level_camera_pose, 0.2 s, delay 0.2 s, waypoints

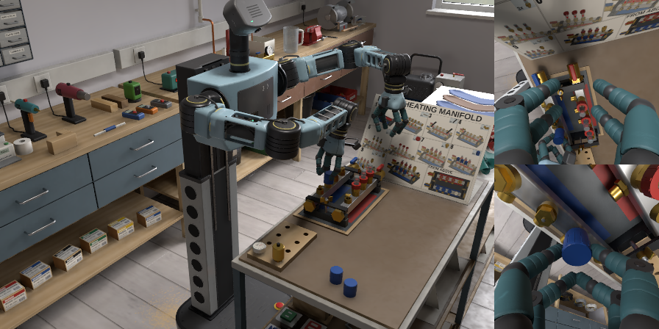R 238 769 1419, -24 97 -6, 15 -2 -99, 25, tips 19 -20 130, 19 21 130, -19 4 125, -19 -5 125. L 462 658 1516, 0 100 0, 62 0 -78, 37, tips 19 27 131, 19 -27 131, -19 -26 131, -19 27 131. Base. Camera 889, -1 46 89, 100 2 0
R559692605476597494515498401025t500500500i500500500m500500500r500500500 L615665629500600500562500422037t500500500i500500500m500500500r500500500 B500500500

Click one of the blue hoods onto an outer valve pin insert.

R559693605476597495515498401010t499527488i498458473m500477484r500522485 L615665629499600500562500422037
